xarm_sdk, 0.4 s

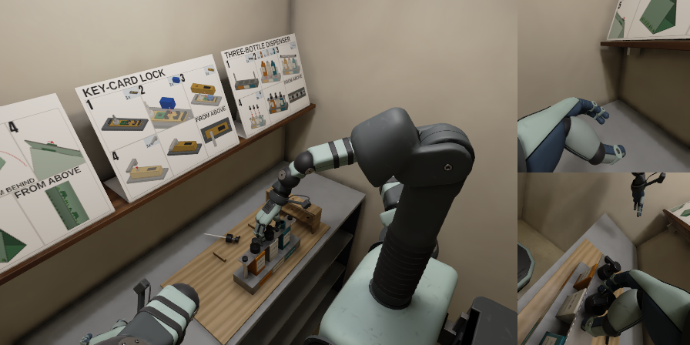R 451 -166 153, -2 -7 -100, 25 96 -7, 45, tips 13 8 105, 20 66 105, 5 65 105, -8 34 55. L 495 342 226, 75 -17 -64, -21 -98 1, 47, tips 12 -9 104, 20 -69 105, 6 -69 105, -8 -34 55. Base. Camera 19 384 866, 54 -63 -56, -76 -65 -1
right.set_servo_cartesian([450.7, -165.6, 152.8, -175.9, -0.3, 165.3])
right.set_gripper_position(472)
right.move_thumb(12.7, 8.1, 104.8)
right.move_index(19.9, 65.5, 105.3)
right.move_middle(5.4, 65.4, 105.3)
right.move_ring(-8.1, 34.0, 54.9)
left.set_servo_cartesian([495.4, 341.6, 226.0, 179.0, -50.3, -11.2])
left.set_gripper_position(494)
left.move_thumb(12.2, -9.2, 104.3)
left.move_index(19.6, -68.7, 105.4)
left.move_middle(5.7, -68.6, 105.3)
left.move_ring(-8.3, -34.0, 55.5)
base.move(0.0, 0.0, 0.0)

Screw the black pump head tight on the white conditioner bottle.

right.set_servo_cartesian([451.9, -165.3, 148.8, -175.9, -0.4, 165.2])
right.set_gripper_position(344)
right.move_thumb(12.7, 14.8, 104.8)
right.move_index(20.4, 59.5, 105.3)
right.move_middle(5.4, 59.5, 105.0)
right.move_ring(-8.1, 34.0, 56.1)
left.set_servo_cartesian([495.5, 341.7, 226.0, 179.1, -50.3, -11.3])
left.set_gripper_position(499)
left.move_thumb(12.2, -9.3, 104.4)
left.move_index(19.6, -68.8, 105.4)
left.move_ring(-8.3, -34.0, 54.9)
base.move(0.0, -0.2, 0.0)
